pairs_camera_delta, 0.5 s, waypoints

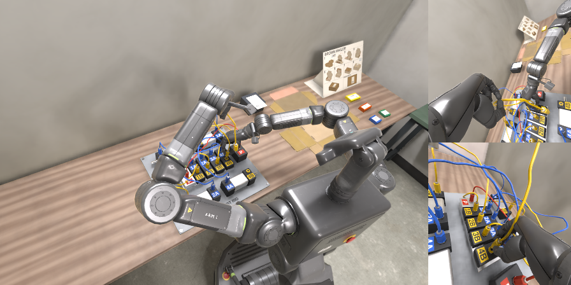R 65 46 1212, -23 76 60, -95 -31 3, 7, tips 15 34 124, 24 58 126, 5 55 125, -10 43 56, -22 42 51. L 39 -105 910, -4 49 87, -30 82 -48, 0, tips 18 -38 107, 19 -52 108, 6 -45 63, -10 -43 56, -22 -42 51. Base. Camera 1863, 10 -64 -76

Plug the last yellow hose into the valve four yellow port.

R: position x=+0 y=+1 z=+2 rotation rx=+1.5 ry=+0.2 rz=+0.1 grip=-7 thumb thumb_x=+3 thumb_y=+22 thumb_z=-8 index index_x=-3 index_y=-14 index_z=-6 middle middle_x=+0 middle_y=-9 middle_z=-4 ring ring_x=+0 ring_y=+0 ring_z=+0 little little_x=+0 little_y=+0 little_z=+0 | L: position x=+0 y=+0 z=+0 grip=+1 thumb thumb_x=+1 thumb_y=-8 thumb_z=-5 index index_x=+2 index_y=+8 index_z=-5 middle middle_x=+0 middle_y=+0 middle_z=+0 ring ring_x=+0 ring_y=+0 ring_z=+0 little little_x=+1 little_y=+1 little_z=+1 | base forward=+0 left=+0 turn_left=+0.0
